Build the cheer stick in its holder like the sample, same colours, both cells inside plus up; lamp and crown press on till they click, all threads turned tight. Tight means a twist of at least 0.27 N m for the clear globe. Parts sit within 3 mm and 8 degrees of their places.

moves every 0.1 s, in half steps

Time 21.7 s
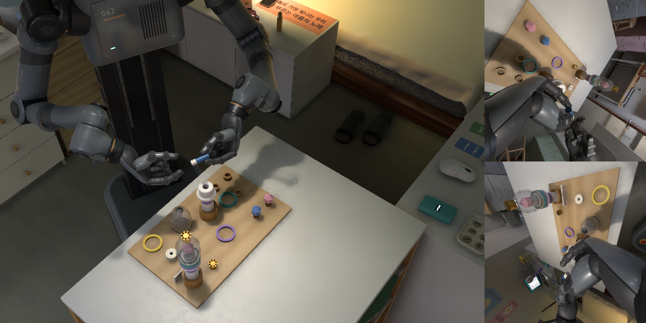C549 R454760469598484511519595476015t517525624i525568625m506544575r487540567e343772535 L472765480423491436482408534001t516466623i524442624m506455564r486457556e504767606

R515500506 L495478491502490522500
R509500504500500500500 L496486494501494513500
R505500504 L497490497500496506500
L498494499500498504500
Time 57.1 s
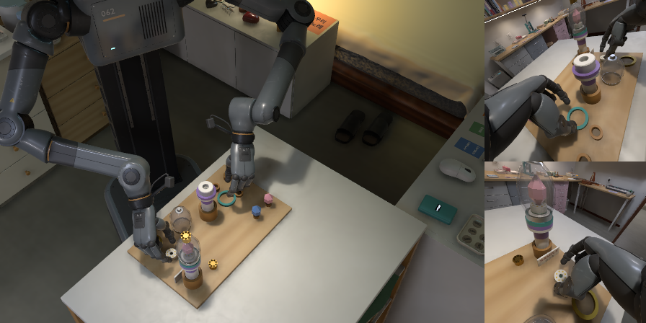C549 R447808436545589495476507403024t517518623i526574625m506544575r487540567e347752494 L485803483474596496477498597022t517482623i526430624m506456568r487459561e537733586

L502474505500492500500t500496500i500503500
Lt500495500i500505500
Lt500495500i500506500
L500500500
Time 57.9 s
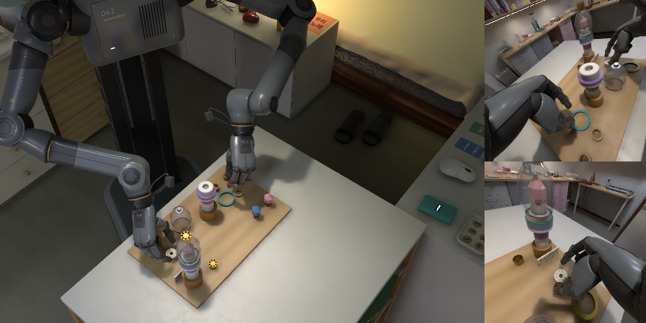C549 R447807436545589495476507403024t517518623i526574625m506544575r487540567e347752494 L486796485474596494472498596009t517473624i525440625m506456575r487460567e537732587

Lt500495500i499506500
Lt500495500i499506500
Lt500495500i499505499
Lt500495500
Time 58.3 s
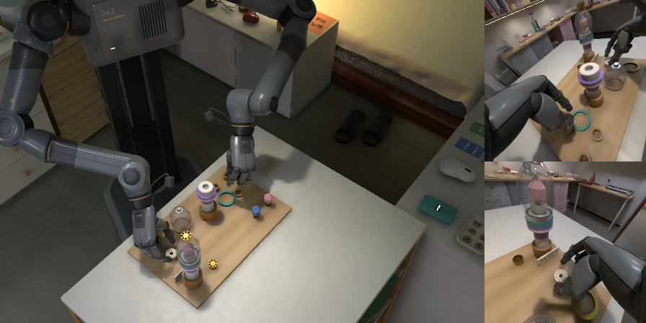C549 R447807436545589495476507403024t517518623i526574625m506544575r487540567e347752494 L486797484474596494472498596000t517467624i524448625m506456575r487460567e537732587

L498504499501502498500t500501500i501492500
L494514498500504494500t500508500i501485500
L491524496501508487500t500514500i502481500
L487530495501514481500t500517500i502481500
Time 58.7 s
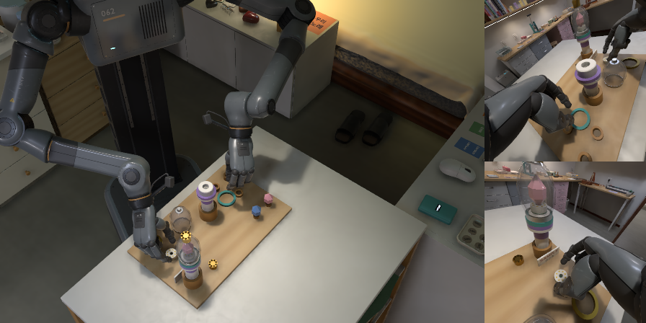C549 R447807436545589495476507403024t517518623i526574625m506544575r487540567e347752494 L485799484479598495475499597010t517472624i525436625m506456575r487460567e536733585

L488532493500516478500t500518500i502481500
L490530494501514481500t500516500i501484500
L493526497502512486500
L494518500500510489500
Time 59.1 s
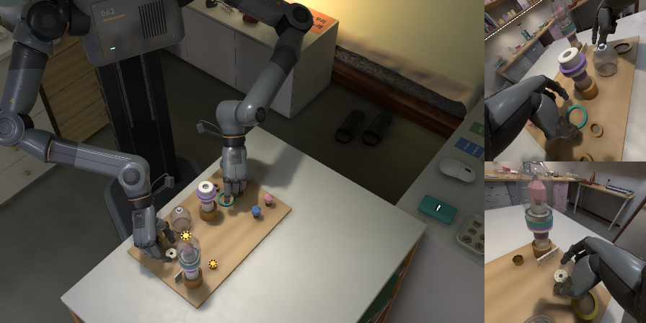C549 R447808436545589495476507403024t517518623i526574625m506544575r487540567e347752494 L484805483490600498484501599037t517490624i527417625m506456575r487460567e535736580

L496514498501506492500
L498512499
L498512499499502497500
L499510502
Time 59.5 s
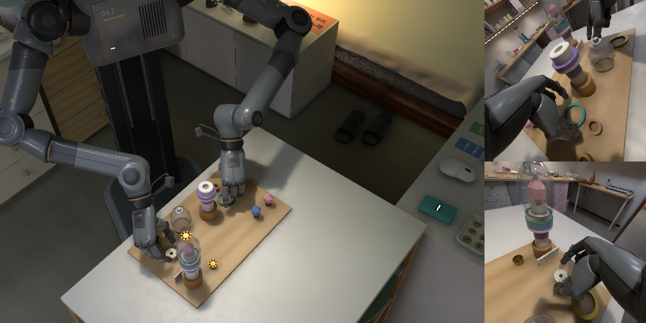C549 R447807436545589495476507403024t517518623i526574625m506544575r487540567e347752494 L483808483496600498488501599042t517493624i527414625m506456575r487460567e534737579

L499506502500500500500
hold
L500500500
hold
hold
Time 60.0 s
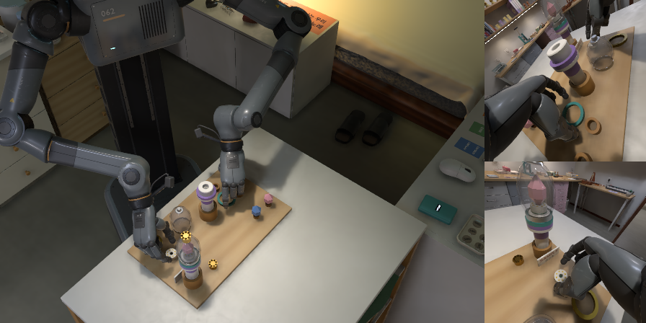C549 R447808436545589495476507403024t517518623i526574625m506544575r487540567e347752494 L483810483496600498488501599042t517493624i527414625m506456575r487460567e534737579

L501510498503500499500t500498500i500502500
L502520496t500495500i499505500m500500498r500500498
L501520498t500498500i500502500m500500501r500501500
L500514500t500496500i499504500m500500498r500500498
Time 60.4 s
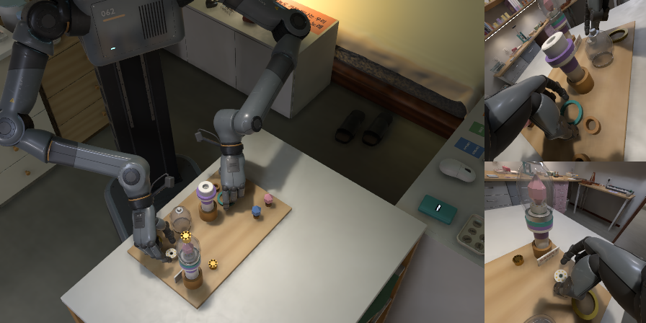C549 R447808436545589495476507403024t517518623i526574625m506544575r487540567e347752494 L483813482496600499488500599037t517490624i527418625m506456574r487460566e533739578

Lt500501500i500498500m500500501r500500501
Lt500501500
hold
Lt500502500
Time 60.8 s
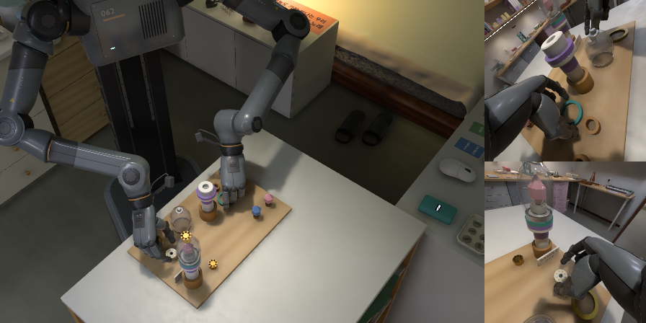C549 R447807436545589495476507403024t517518623i526574625m506544575r487540567e347752494 L483813482496600499488500599038t517491624i527416625m506456575r487460566e533739578

hold
L503506503502500505500
L504506502504498510500t501499500i500503500
Lt500496500i499505500
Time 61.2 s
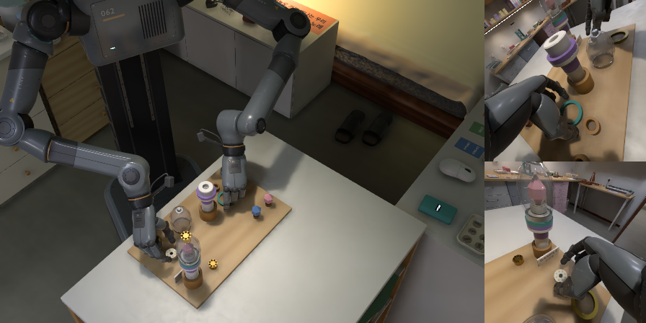C549 R447807436545589495476507403024t517518623i526574625m506544575r487540567e347752494 L483813482491600501488498599039t517491624i527416625m506456575r487460566e533738578

Lt500496500
Li500505500
Lt500498500i499505500
Lt500498500
Lt500497500i499505500
Lt500497500
Lt500497500i500505500
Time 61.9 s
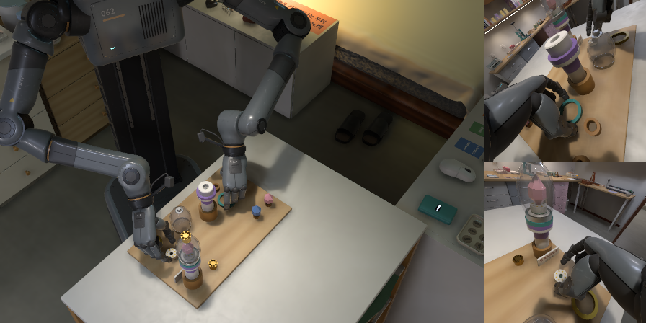C549 R447807436545589495476507403024t517518623i526574625m506544575r487540567e347752494 L483813482491600500488499599032t517486624i527419625m506456575r487460566e533738578

Lt500500499i500502500
Lt501498500i500504500m500500498r500500498
Lt500498500m500500497r500500497
hold
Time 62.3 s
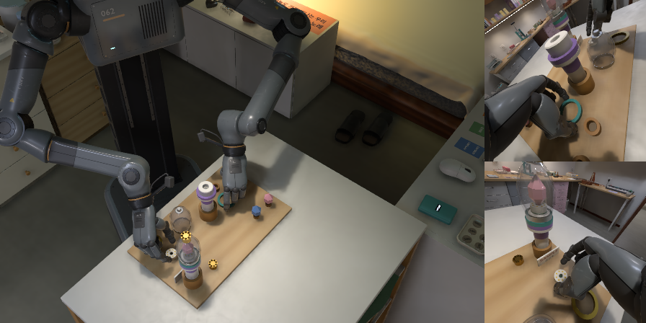C549 R447807436545589495476507403024t517518623i526574625m506544575r487540567e347752494 L483813482491600500488499599032t517485624i527419625m506456573r487460565e533738578

Li500505500m500500497r500500497
Lr500499498
Lm500500498
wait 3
L503504503
hold
L501502503t501497500
L501500503
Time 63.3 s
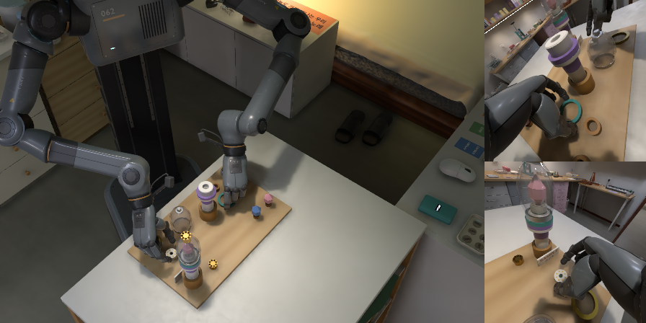C549 R447807436545589495476507403024t517518623i526574625m506544575r487540567e347752494 L483813482491600501488498599031t517485624i527420625m506456570r487459562e533738578

L501498503
L499494502
L500492500
L500486500
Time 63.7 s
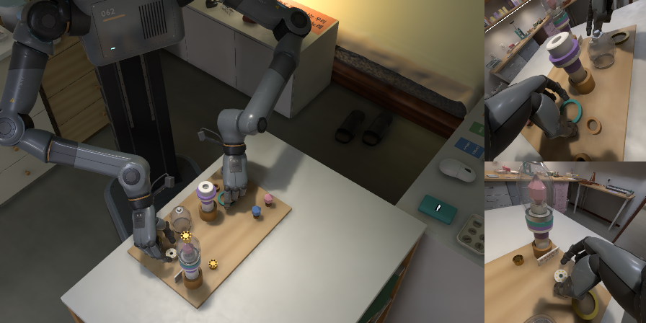C549 R447807436545589495476507403024t517518623i526574625m506544575r487540567e347752494 L484812482491600501488498599031t517485624i527420625m506456570r487459562e533737578

L500480500
L500468500500496500500
L504456500500492500500
L511440500500486500500
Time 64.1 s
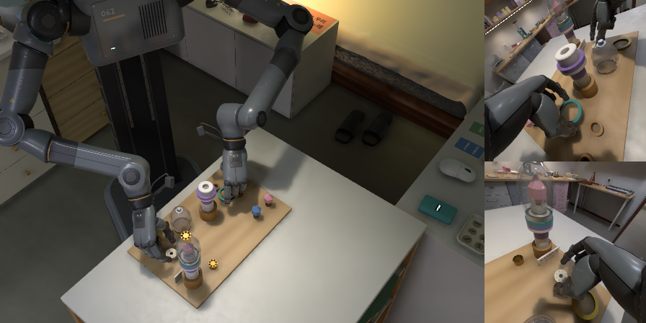C549 R447807436545589495476507403024t517518623i526574625m506544575r487540567e347752494 L484805482491600501485498599031t517485624i527420625m506456570r487459562e535735579

L514428502500482500500
L515418500500476500500
L513416499500472500500
L509416495500468500500e503484486
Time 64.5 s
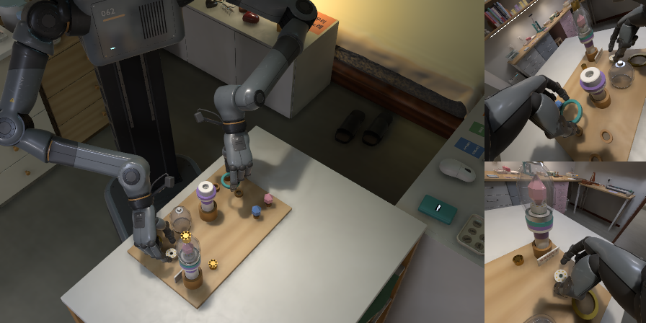C549 R447807436545589495476507403024t517518623i526574625m506544575r487540567e347752494 L487791483491600500471498596031t517485624i527420625m506456569r487459562e537729579

L497420490501468498500e498492473
L478432480501468498500
L460446471500468500500
L445478465500472500500
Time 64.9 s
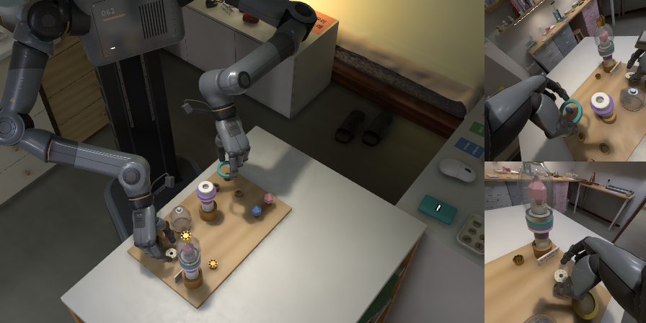C549 R447807436545589495476507403024t517518623i526574625m506544575r487540567e347752494 L484774479492600497447498585031t517485624i527420625m506456569r487459562e535729570

L435504463501476498500
L443516470499482497500
L457518478498488499500e468508452
L474518489500492500500e482498469
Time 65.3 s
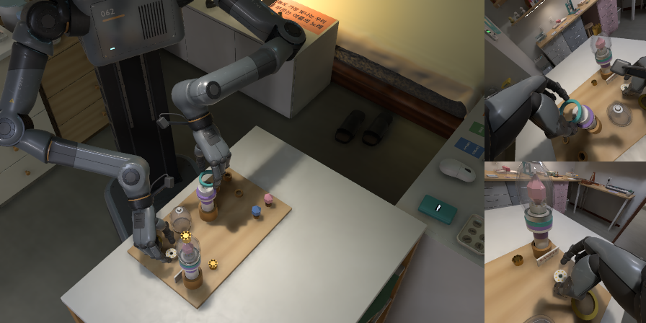C549 R447808436545589495476507403024t517518623i526574625m506544575r487540567e347752494 L472776473493600496435498576031t517485624i527420625m506456569r487459562e527732555

L487516495500494500500e491494481
L494514498e497496492
L499510497
hold
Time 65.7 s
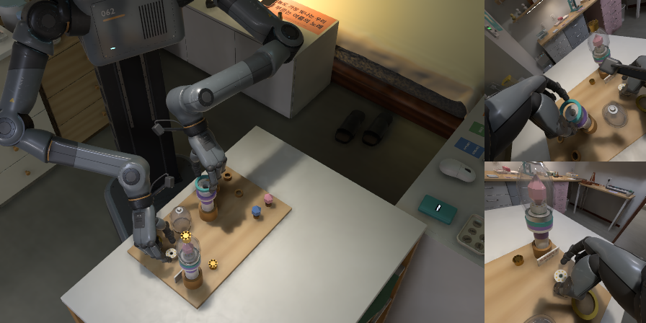C549 R447808436545589495476507403024t517518623i526574625m506544575r487540567e347752494 L470779472493600496433498574031t517485624i527420625m506456569r487459562e525732552

hold
hold
L500502500
L500504500
L502506501t499497500
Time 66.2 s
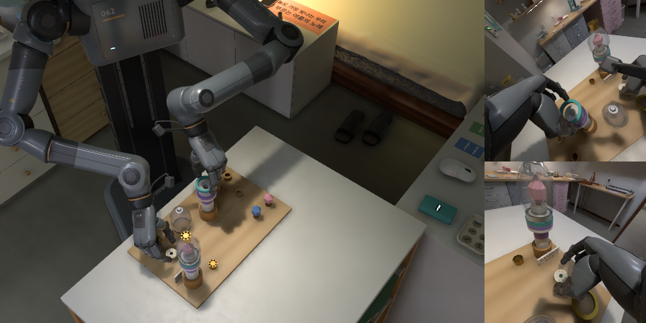C549 R447807436545589495476507403024t517518623i526574625m506544575r487540567e347752494 L470780472493600496433498574031t517485624i527420625m506456569r487459562e525732553

L502506501
L500508500
L500508500
L500510500
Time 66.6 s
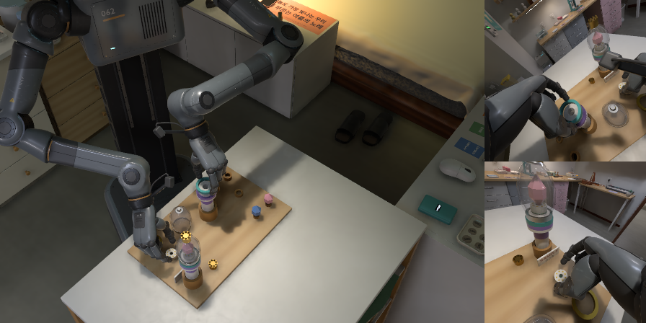C549 R447807436545589495476507403024t517518623i526574625m506544575r487540567e347752494 L470781472493600496433498574031t516486624i527420625m506456569r487459562e525732553

L500510500
L499512502t502496500
L499512502
L500510500
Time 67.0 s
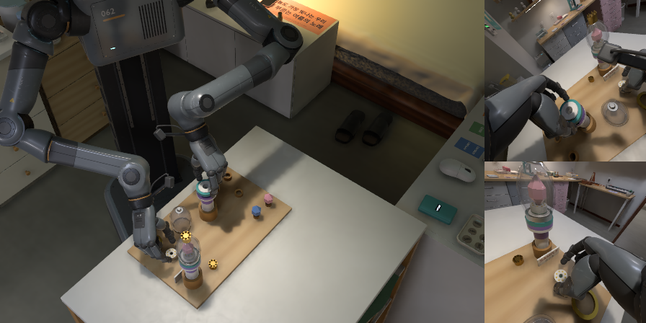C549 R447808436545589495476507403024t517518623i526574625m506544575r487540567e347752494 L470784472493600496433498574031t517485624i527420625m506456569r487459562e525733553

L500506500
L500504500
L500504500
L500504500
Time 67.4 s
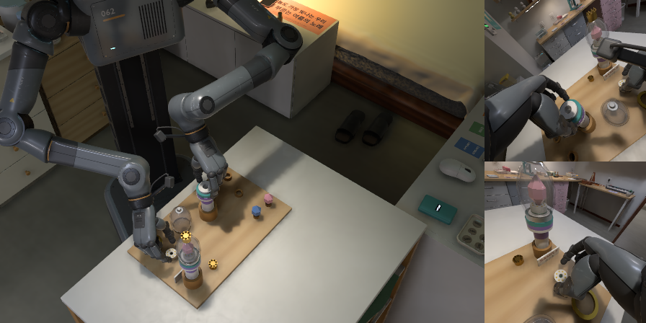C549 R447807436545589495476507403024t517518623i526574625m506544575r487540567e347752494 L470785472493600496433498574031t517485624i527420625m506456569r487459562e525733553

hold
hold
R500510500t500501500i500499500 Lt500497500i500503500
R500520500 Lt500499500i500501500
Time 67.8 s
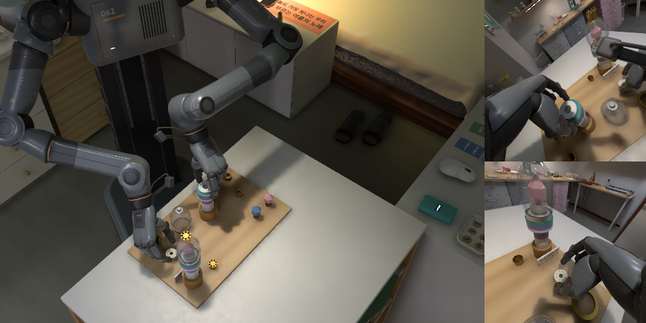C549 R447808436545589495476507403024t517518623i526574625m506544575r487540567e347753495 L470785472493600496433498574031t517485624i527420625m506456569r487459562e525734553

R499522502 Lt500501500i500499500
R500514500t500503500i500496500 Lt500501500i500499500
R500508500t500505500i500494500 Lt500502500i500498500
Ri500494499 Lt500503500i500497500
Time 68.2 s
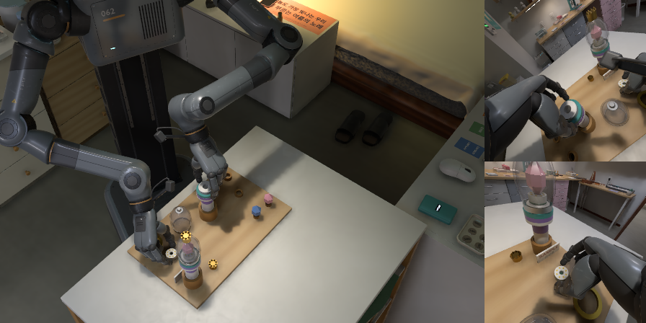C549 R447812436545589495476507403020t517521623i526570625m506544575r487540567e348754495 L470785472493600496433498574033t517487624i527419625m506456569r487459562e525734553

Rt500504500i500494499 Lt500507500i500494500m500500501r500500501
Rt500503500i500494500 Lt500507500m500500503r500501503
Rt500499500i500499500 Lm500500504r500501503
Rt501509498i500492497m500500498r500500499 Lm500500504r500501503
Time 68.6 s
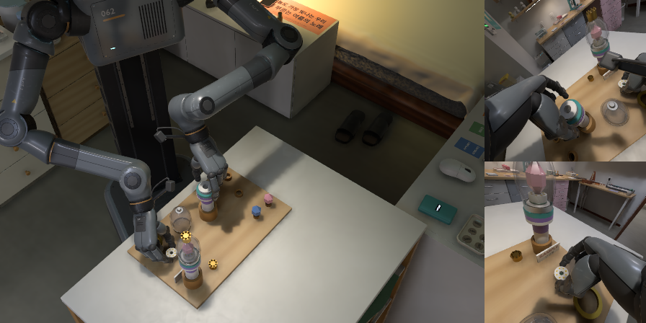C549 R447812436545589495476507403015t517523624i525566625m506544575r487540567e348754495 L470785472493600496433498574042t517493624i527413625m506456571r487459564e525734553

Rt502520495i499483494m500500497r500500497 Lr500500502
Rt502526492i498478491 L500498500
Rt503524493m500500497r500500497 L500486500
Rt505524493i498476491m500500497r500500497 L502470501500498500500i500502500
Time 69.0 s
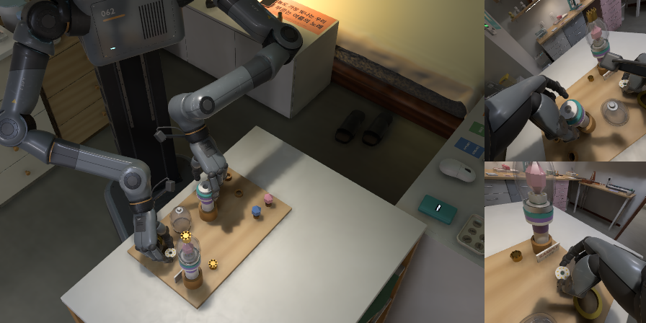C549 R447812436545589495476507403011t514527623i525565624m506544572r487540564e348754495 L470785472493600496433498574044t516495624i527413625m506456574r487460566e525733553

Rt507523493m500500497r500500497 L520460504497490501500t500495500i499507500
R500498500m500500497r500500497 L544462509494480504500t500491500i499511500e521492524
R500494500m500500497r500500497 L571486516491466507500i499511500e526502543
R502484501 L589510519488454508500t500492500i499505500e530494549
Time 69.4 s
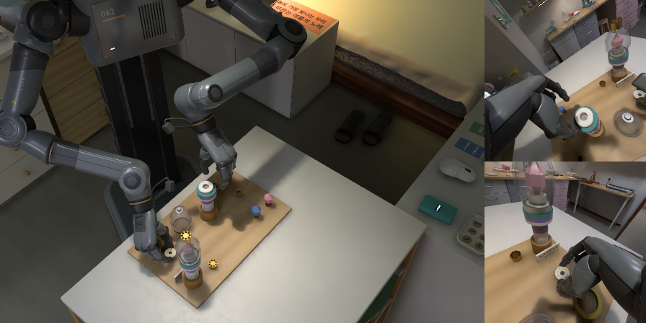C549 R447812436545589496476507403011t514526623i525564625m506544568r487540560e347754495 L476778473492599492426499567034t517489624i526421625m506456574r487460566e529732558

R505458504500498500500t507524492m500500497r500501498 L593520521485450509500t500493500i499505500e527486544
R510432513500494500500 L591524520484448508500t500504500
R524416536500490500500e494480482 L585526520484450507500t500497499i499510498m500500499r500500499
R539412557500488500500t508523493i498476490m500501498r500501499e505482483 L581532518486450507500t500499500i500501500m500500501r500500501
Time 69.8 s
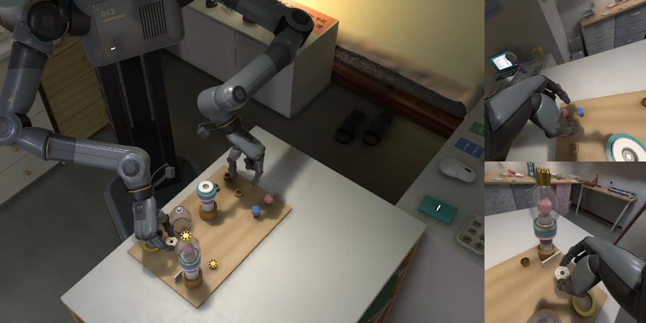C549 R449799439545589497480507402011t514527623i525565625m506544565r487541558e346751493 L498783477491597476405498531026t516485624i526429625m506456574r487460566e534731568

R553418576500486500500e518490483 L573542517486454507500t500495500e507502525
R559424583500484500500 L559552515489460506500t501494499i500502499m500500501r500500501e504500512
R560430585500484500500 L539550510492470503500t500497500i500498500e498508506
R557434582502484501500 L518542503495480502500i500498500e494510498
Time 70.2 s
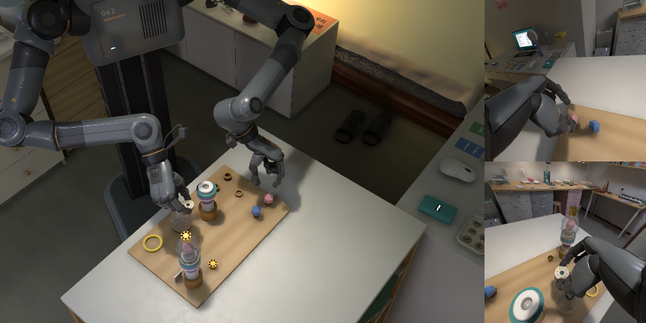C549 R461782457546589502491506401012t516526623i525565625m506545564r487542557e351749490 L511793479495594466400495502019t517479623i526431624m506456575r487460567e534732572

R550448572502488501500 L506532502497488501500e497502492
R539470557500492500500 L502522501497492501500e499498491
R524498536500496500500 L502516501
R513514516500496500500 L500512500
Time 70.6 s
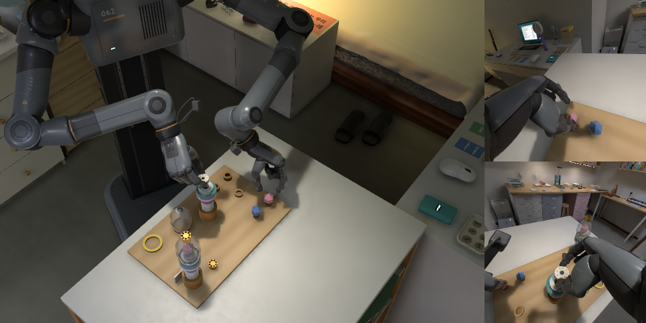C549 R470775469545589505497506400012t516526623i525565625m506545564r487542557e359751488 L512799479496593464400494495021t517479624i526428625m506456575r487460567e534733570

R504518506
R499514502
R498508499
hold
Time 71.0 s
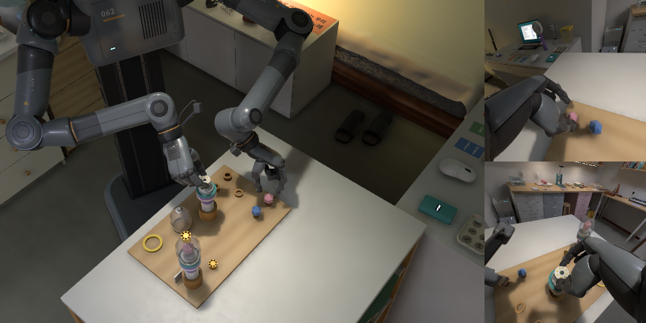C549 R470778470545589505499507400012t516526623i525565625m506545564r487542557e359752489 L512799479496593464400494495021t517479624i526428625m506456575r487460567e534733570

hold
hold
R500504500
R503508499501500498500
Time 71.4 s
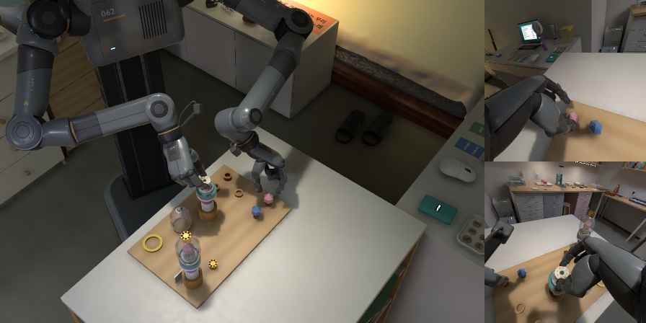C549 R470778470545589505498507400012t516526623i525565625m506545564r487542557e359752489 L512799479496593464400494495021t517479624i526428625m506456575r487460567e534733570

R503508499
R500506500
R500506500
R500508500
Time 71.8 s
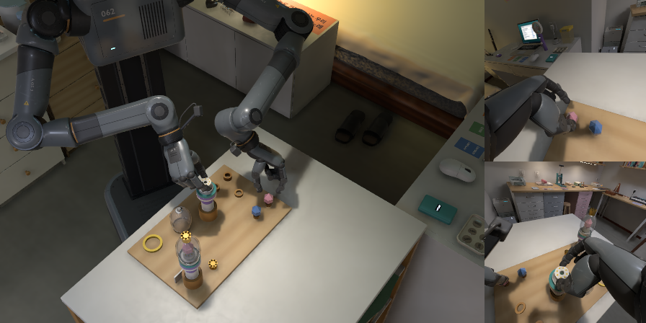C549 R471780470546589506499507400012t516526623i525565625m506545564r487542557e359752490 L512799479496593464400494495021t517479624i526428625m506456575r487460567e534733570

R500508500
R499508502
R499510502
R500512500
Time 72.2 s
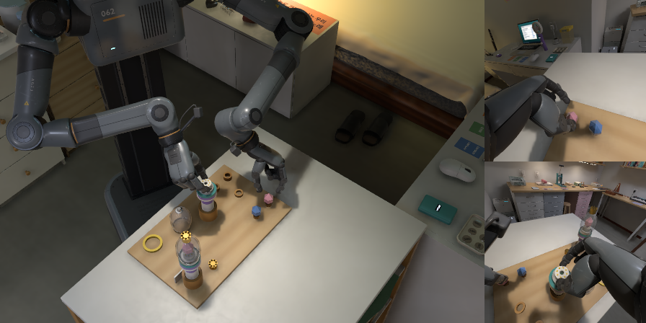C549 R470781470546589505499507400012t517526623i525565625m506545564r487542557e359753490 L512799479496593464400494495021t517479624i526428625m506456575r487460567e534733570

R500516500
R500518500
R500522500
R500520500
